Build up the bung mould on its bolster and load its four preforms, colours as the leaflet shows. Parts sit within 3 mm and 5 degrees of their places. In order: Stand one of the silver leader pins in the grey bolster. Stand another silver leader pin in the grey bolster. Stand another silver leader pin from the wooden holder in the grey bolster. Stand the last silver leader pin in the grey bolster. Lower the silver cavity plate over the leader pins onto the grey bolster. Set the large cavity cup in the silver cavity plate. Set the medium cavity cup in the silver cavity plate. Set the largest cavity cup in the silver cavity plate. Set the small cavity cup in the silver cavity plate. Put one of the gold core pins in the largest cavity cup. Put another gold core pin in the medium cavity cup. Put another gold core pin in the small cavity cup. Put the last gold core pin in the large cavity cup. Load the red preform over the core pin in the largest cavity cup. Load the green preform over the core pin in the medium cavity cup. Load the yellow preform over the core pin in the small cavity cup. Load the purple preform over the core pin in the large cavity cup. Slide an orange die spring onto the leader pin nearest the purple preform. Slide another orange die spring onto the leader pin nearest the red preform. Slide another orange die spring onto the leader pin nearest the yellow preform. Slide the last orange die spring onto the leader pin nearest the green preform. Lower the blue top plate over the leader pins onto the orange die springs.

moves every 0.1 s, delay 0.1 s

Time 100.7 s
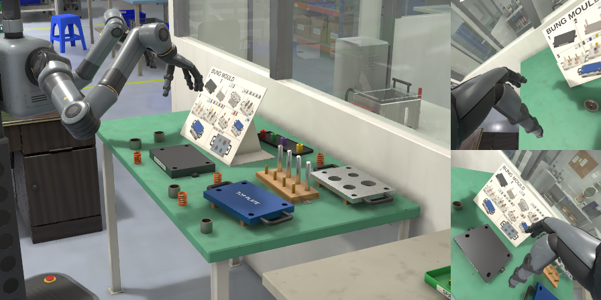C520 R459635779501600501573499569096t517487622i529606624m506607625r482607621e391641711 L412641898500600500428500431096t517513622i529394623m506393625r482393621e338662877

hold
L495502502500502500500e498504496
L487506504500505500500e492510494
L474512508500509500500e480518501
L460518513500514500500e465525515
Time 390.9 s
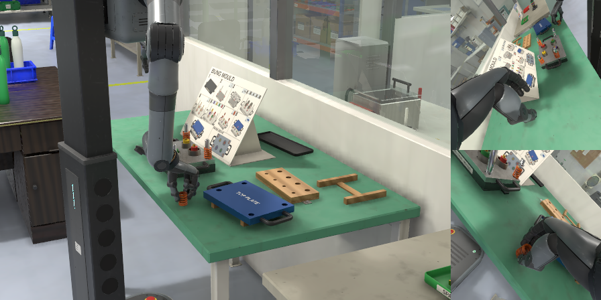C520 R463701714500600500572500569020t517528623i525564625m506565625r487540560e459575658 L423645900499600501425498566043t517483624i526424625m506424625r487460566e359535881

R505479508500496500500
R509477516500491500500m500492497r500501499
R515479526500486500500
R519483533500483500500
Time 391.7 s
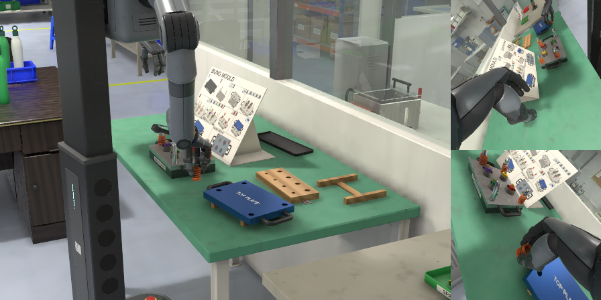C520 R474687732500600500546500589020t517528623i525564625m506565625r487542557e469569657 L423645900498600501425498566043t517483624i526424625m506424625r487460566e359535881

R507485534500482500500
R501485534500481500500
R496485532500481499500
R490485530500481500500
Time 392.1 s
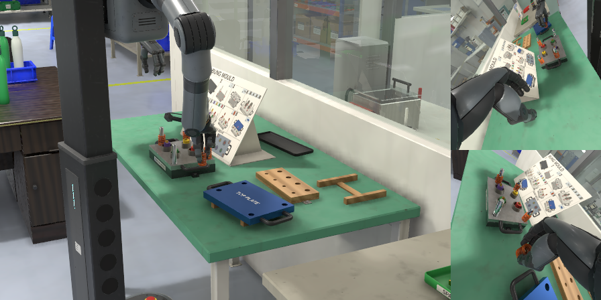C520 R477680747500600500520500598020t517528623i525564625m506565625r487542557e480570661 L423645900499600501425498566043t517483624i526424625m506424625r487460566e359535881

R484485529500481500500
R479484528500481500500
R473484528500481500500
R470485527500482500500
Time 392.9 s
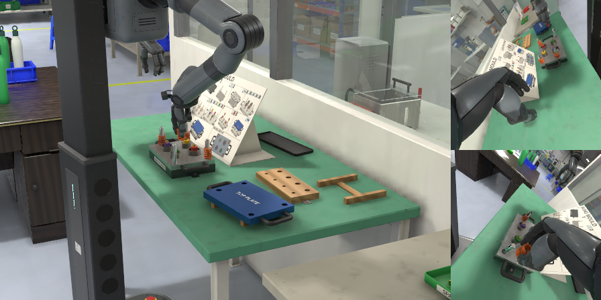C520 R458667771501600501466499594020t517528623i525564625m506565625r487542557e509575685 L423645900498600501425498566043t517483624i526424625m506424625r487460566e359535881

R493503506500492500500
R498504502500496501500
hold
hold
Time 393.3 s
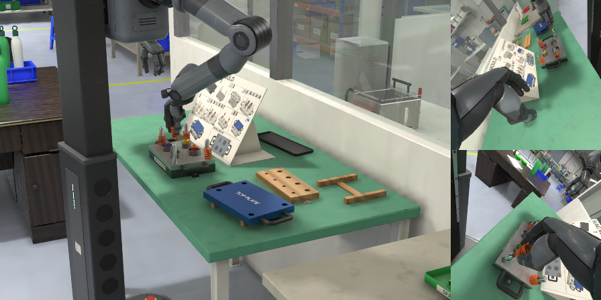C520 R454668775500600500453500588020t517528623i525564625m506565625r487542557e514577692 L423645900498600501425498566043t517483624i526424625m506424625r487460566e359535881

hold
R500500500
hold
R499502499
R499504498
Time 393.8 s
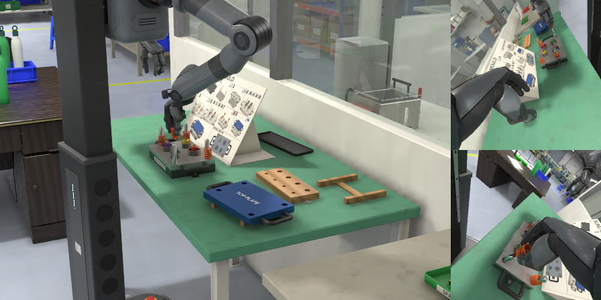C520 R454668775500600500453500588020t517528623i525564625m506565625r487542557e514577692 L423645900498600501425499566043t517483624i526424625m506424625r487460566e359535881

R499504498
R498504498501500501500
R498505499
R499505499500500501500
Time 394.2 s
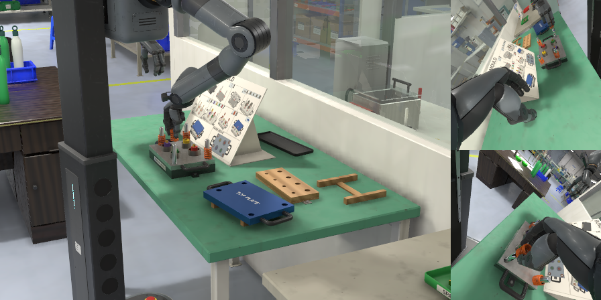C520 R453670774499600501453499588020t517528623i525564625m506565625r487542557e513578692 L423645900498600501425498566043t517483624i526424625m506424625r487460566e359535881

R499505499
R499505499
R500505500
R500505500
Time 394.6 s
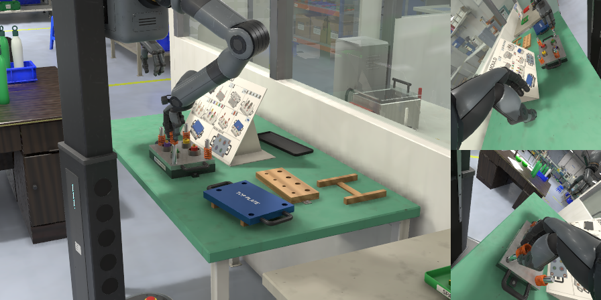C520 R453673774498600501453499588020t517528623i525564625m506565625r487542557e512579692 L423645900499600501425498566043t517483624i526424625m506424625r487460566e359535881

Rt503515496i499492497r500501499
hold
hold
R500503500
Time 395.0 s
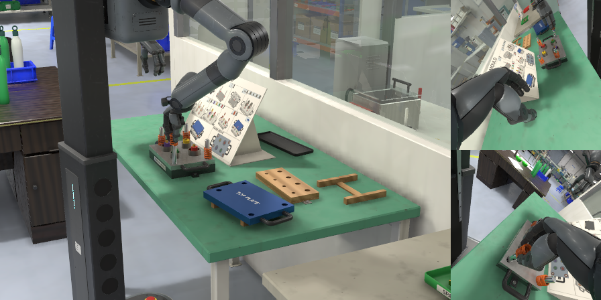C520 R453674774498600501453499588020t518528623i525564624m506564625r486543556e511580692 L423645900499600501425498566043t517483624i526424625m506424625r487460566e359535881

R500507500
R500512500
R500516500
R500519500
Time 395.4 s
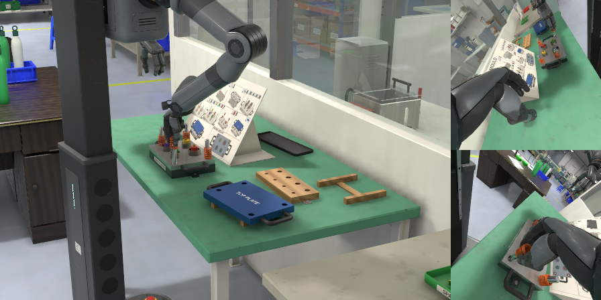C520 R453678774498600501453499588020t518528623i525564624m506564624r486543556e510582692 L423645900499600501425498566043t517483624i526424625m506424625r487460566e359535881

R500519500
R500518500
R501516500
R500512500
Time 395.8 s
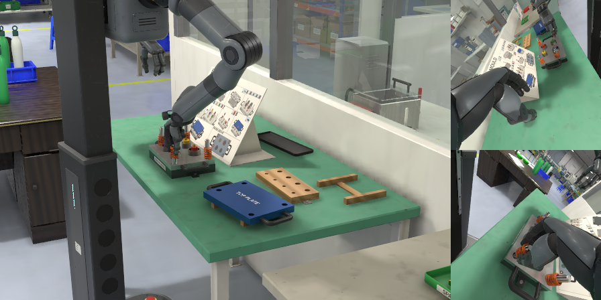C520 R453686774498600501453499588020t518528623i525564624m506564624r486543556e507587693 L423645900499600501425498566043t517483624i526424625m506424625r487460566e359535881

R500508500
R500505500
R500503500
Rt500515496
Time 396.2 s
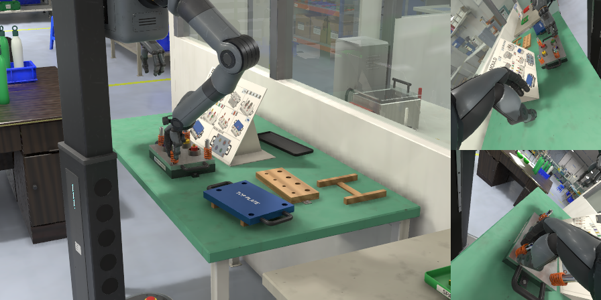C520 R453689774498600501453499588020t518528623i525564624m506564624r486543556e505589693 L423645900499600501425498566043t517483624i526424625m506424625r487460566e359535881

hold
hold
R500499500t501508498i500496499m500496498
R500498500t501500500i500501500m500499500
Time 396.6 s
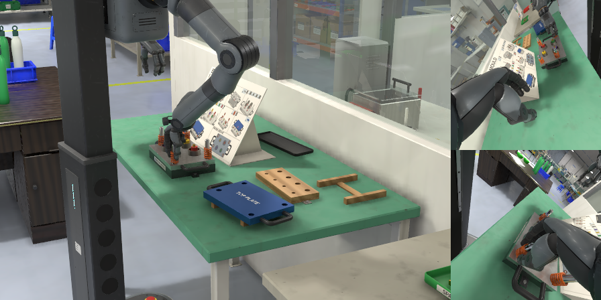C520 R453689774498600501453499588020t517528623i525563624m506565625r486543556e505590693 L423645900499600501425498566043t517483624i526424625m506424625r487460566e359535881

Rt501499500m500501500
Rt501499500i500502500m500502500
Rt500499500i500502500m500502500
Rt500498500i500503500m500503500
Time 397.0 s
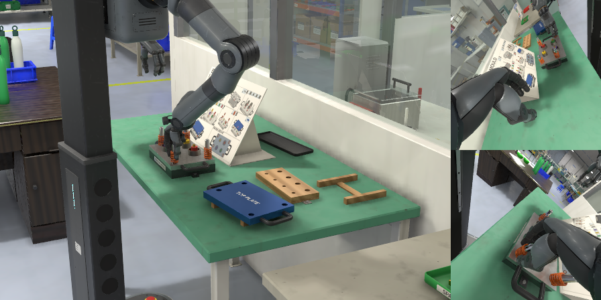C520 R453689774498600501453499588024t518526624i525566624m506567625r486543556e505589693 L423645900499600501425498566043t517483624i526424625m506424625r487460566e359535881

Rt500492500i501508500m500508500r500498504
Rt499492500i501509500m500509500r500497506
Rm500506500r500498507
Rr500499506
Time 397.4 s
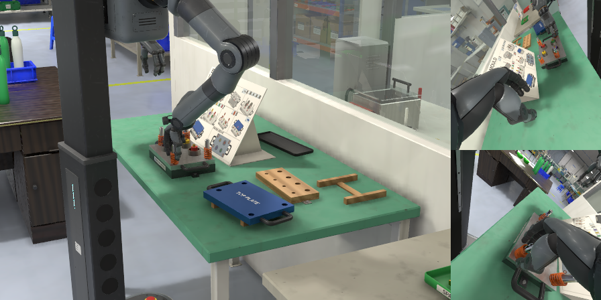C520 R453689774498600501453499588039t517519624i526574624m506575625r487540561e505589693 L423645900499600501425498566043t517483624i526424625m506424625r487460566e359535881

Rr500500504
R500496500t500507500i500495500m500495500r500500503 L502500496t500494500i500505500m500506500
R500489500t500506500i499490500 L506501489500500499500t500489500i499511500m500511500
R501477499t500506500m500495500 L513502478499501498500t500496500i500501500m500502500
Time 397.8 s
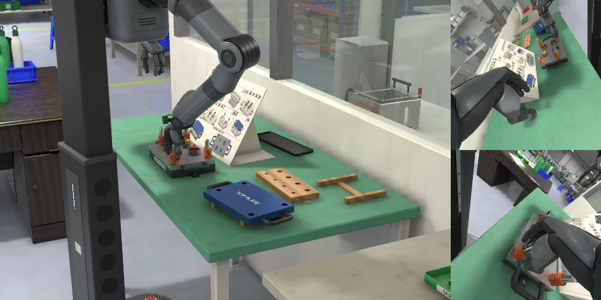C520 R453687774498600501453499588036t517520624i526573624m506573625r487540566e506589693 L424645899499600501425499566037t517480624i526427625m506427625r487460566e359535881

R502465497t500505500i500496500m500495500 L521503465498503498500i500501500m500501500
R512464490t500504500i500498500m500495500 L526503456498504498500t500497500i500503500m500503500
R527475477501499501500t500501499i500500501m500499499 L528503453498503498500t500496499i500504499m500504499
R538486468502498501500t500506499i500496500m500497499r500500499 L528503453498503498500t500490498i500505499m500506498r500500498
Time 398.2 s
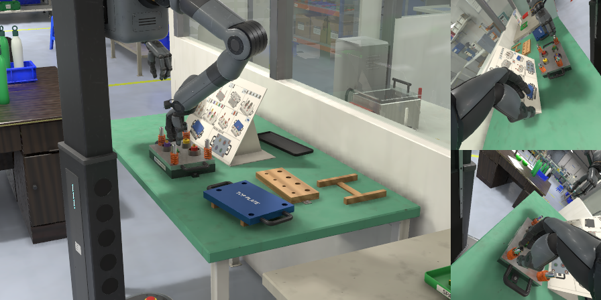C520 R456674771498600501453498588024t517526624i525566624m506567625r487540567e510580690 L433647883501600498428502569027t517475624i525431625m506432625r487460566e359536882

R542492464502498501500t500501500i500499500m500499500r500500501 L527503453498503497500t500498500i500502500m500502500r500500501
R543494462502499501500t500506499i500497499m500496499r500500499 L527503454497503497500t500497500m500502500r500500499e509516506
R544494462502499501500t500499501i500501500m500500501r500500501 L527503454497503497500t500503501i500499501m500499501r500500501
R543494462502498501500 L527503454498504498500t500499500i500501500m500501500
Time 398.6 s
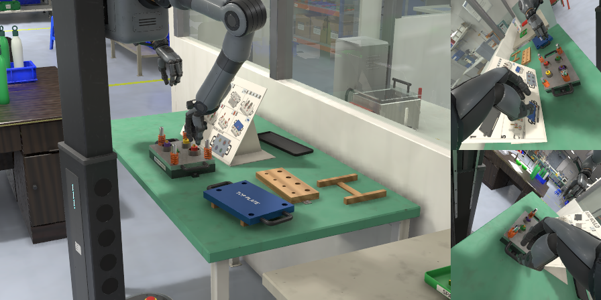C520 R474670756497600504451495587018t517530623i525564624m506565624r487540566e509562678 L445648863505600494431507572019t517470623i525434624m506435624r487460566e362543884

R543495461502498501500m500501501 L525504453498504498500t500501500i500501500m500499500
R541495460502499502500t500499500i500501500 L525504453497503497500
R540495459502499501500 L524504453497503497500
R538494458501499501500 L522503452498503497500
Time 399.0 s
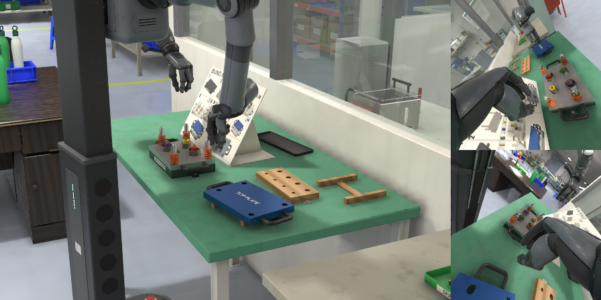C520 R492667739495600508449491586021t517528624i525565625m506566625r487540567e504549672 L456650843507599490435512575020t517471623i525435625m506434624r487460566e367554886

R537494457501498501500 L522503452498503497500
R535494456502498501500 L521503451498503498500
R533494454502499501500 L520504451499502499500
R532494453502499501500 L519504450499501499500
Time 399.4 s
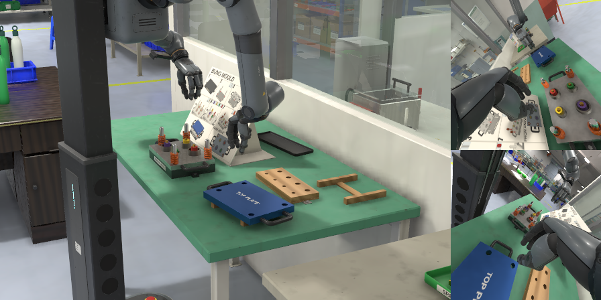C520 R508664721493599510447488584021t517528624i525566625m506566625r487540567e502542670 L465651822510599487439516578020t517471623i525435625m506434624r487460566e374570885

R530495452502499501500 L518503450499501498500
R528495451501498501500 L517503450
R527494451501498501500 L517504450500501499500
R527494451501499501500 L516503449
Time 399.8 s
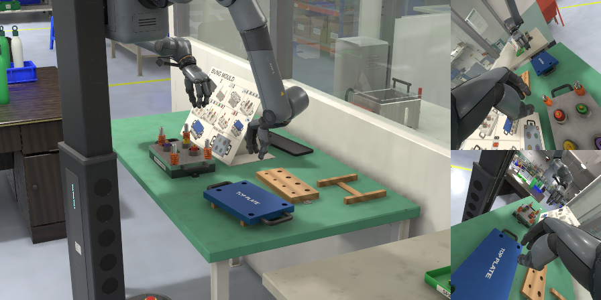C520 R521662700491599513446485583021t517528624i525566625m506566625r487540567e501542670 L473653801511598486440517578020t517471623i525435625m506434624r487460567e382590877

R527494450502499501500 L515503449499501499500
R526495451502498501500 L514503448
R525497453501498501500 L513503448
R519501463501499501500 L512503448500501499500
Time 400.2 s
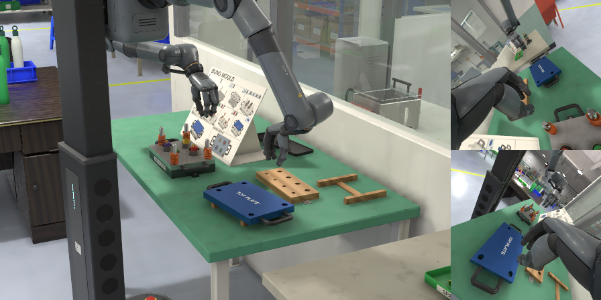C520 R532659679489598516444481581021t517528624i525566625m506566625r487540567e502549670 L480655778511598485441518579020t517471623i525435625m506434624r487460567e392606863

R510506481 L513503449
R503507495 L513503449499501499500
L512503449
R500500500 L511504450
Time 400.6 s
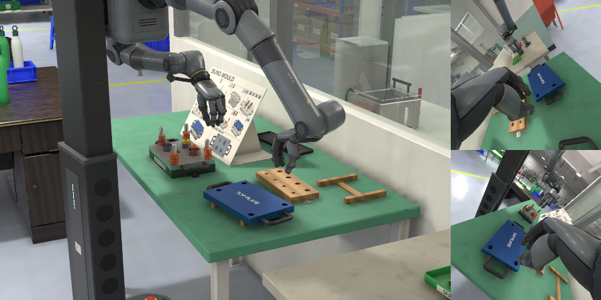C520 R536661671488598517444479580021t517528624i525566625m506566625r487540567e503559672 L486656756511598485442519579020t517471623i525435625m506434624r487460567e402615846

L511505452499501499500
L509507464
L504509482499501499500
L501508496
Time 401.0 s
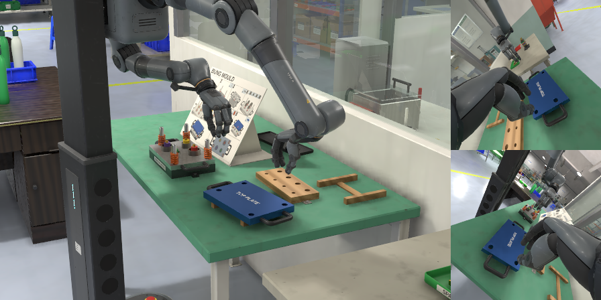C520 R536661671489598517444480580021t517528624i525566625m506566625r487540567e503559672 L490659738512598484443520580020t517471623i525435625m506434624r487460567e410618830

hold
hold
hold
hold
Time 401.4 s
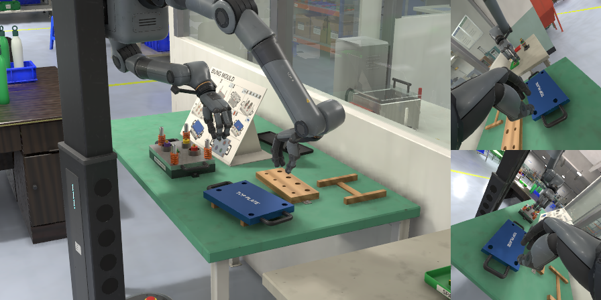C520 R536661672489598516444480580021t517528624i525566625m506566625r487540567e503559672 L490661738512598483443521580020t517471623i525435625m506434624r487460567e410618829

hold
hold
R500500499
hold
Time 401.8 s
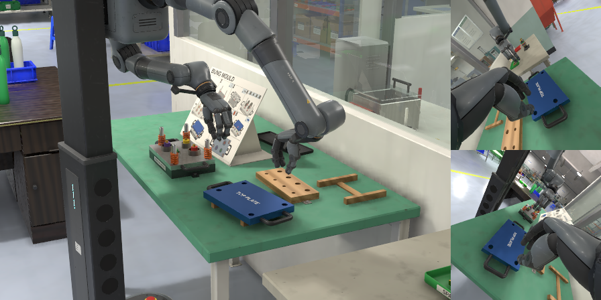C520 R536661671489598517444480580021t517528624i525566625m506566625r487540567e503559672 L491661738512598483443521580020t517471623i525435625m506434624r487460567e410618829

hold
hold
hold
hold
L500500500
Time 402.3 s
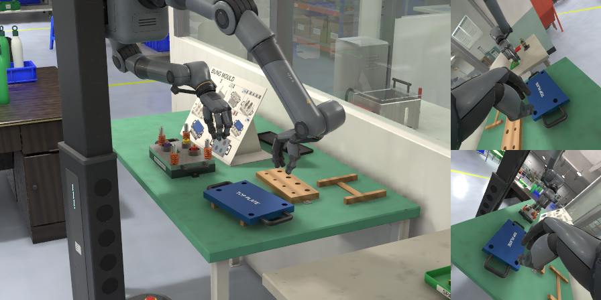C520 R536661671489598517444480580021t517528624i525566625m506566625r487540567e503560672 L491661738512598483443521580020t517471623i525435625m506434624r487460567e410618829

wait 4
R499500501
hold
hold
hold
R500501500 L500502500
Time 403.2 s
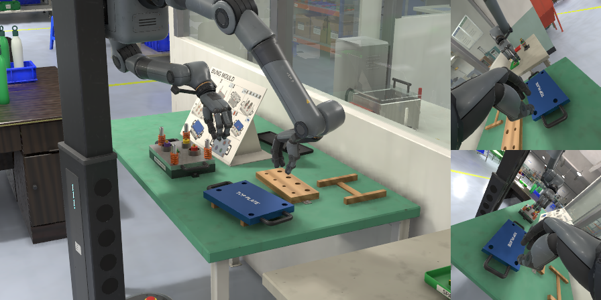C520 R536661671489598517444480580021t517528624i525566625m506566625r487540567e503559672 L491661738512598483443521580020t517471623i525435625m506434624r487460567e410618829

R500506500e503507503 L500507500e500505500
R500514500e502515502 L500514500e500513500
R500520501e501522501 L500520501e499520500
R500525500e500527502 L500525500e499522500
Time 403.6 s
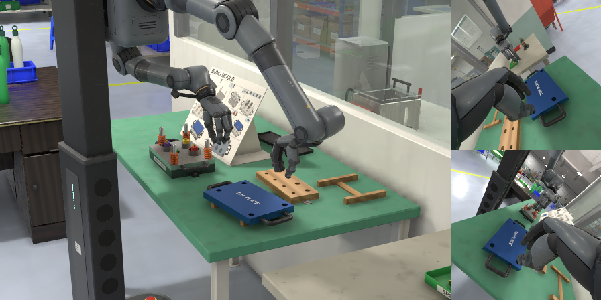C520 R536665671488598517444480580021t517528624i525566625m506566625r487540567e504562673 L491665738512598483443521580020t517471623i525435625m506434624r487460567e410620829

R500525500e501527502 L500525500e500521500
R500522500500500500500e501523501 L500521500e500520500
R500519500e500520500 L500519500e500520500
R500519501e500520500 L499519500e500521500
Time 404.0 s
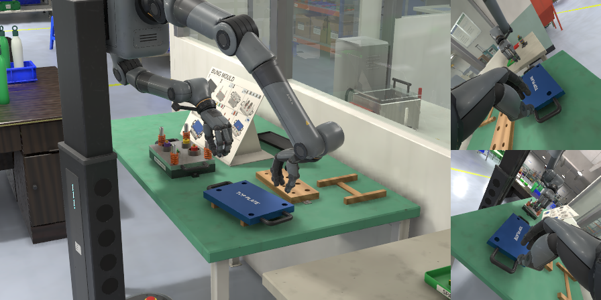C520 R536676671488598517444479580021t517528624i525566625m506566625r487540567e504573673 L491675738512598483443521580020t517471623i525435625m506434624r487460567e410629829

R500520500e500521500 L499521500e500521500
R500520500e500520500 L500520500e500521500
R500520500e500521500 L500520500e500521500
R500520500e500520500 L500519500e500521500
